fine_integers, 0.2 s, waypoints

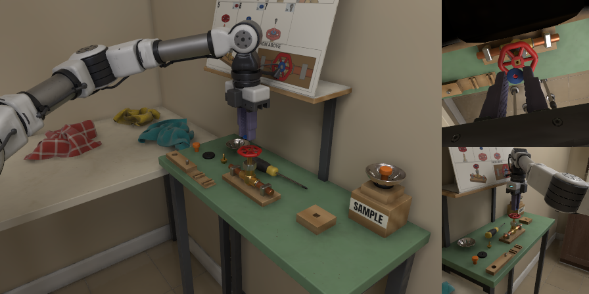R 772 -166 156, 0 -1 -100, -24 -97 1, 21. Camera 161 -648 485, 66 62 -42, 67 -74 -4
77230,-16647,15635,31127,-3808,9,2054

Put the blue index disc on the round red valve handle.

77545,-17097,14935,31111,-3798,74,0
